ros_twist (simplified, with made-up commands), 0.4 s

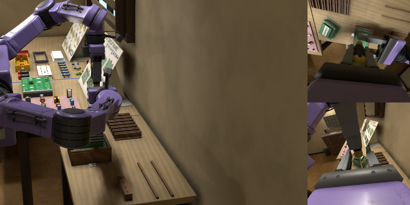R 423 39 1025, 2 100 -6, 100 -2 0, 44. L 422 43 1065, 0 0 -100, -2 -100 0, 31. Base. Camera 120 -1618 1591, 28 90 -35, 96 -29 2

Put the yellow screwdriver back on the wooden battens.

right_twist: {linear: {x: 0.000, y: 0.001, z: 0.001}, angular: {x: 0.00, y: -0.01, z: 0.00}}
right_gripper: {position: 0.044}
left_twist: {linear: {x: 0.000, y: 0.000, z: 0.000}, angular: {x: 0.00, y: 0.00, z: 0.00}}
left_gripper: {position: 0.000}
cmd_vel: {linear: {x: 0.000, y: 0.000}, angular: {z: 0.000}}
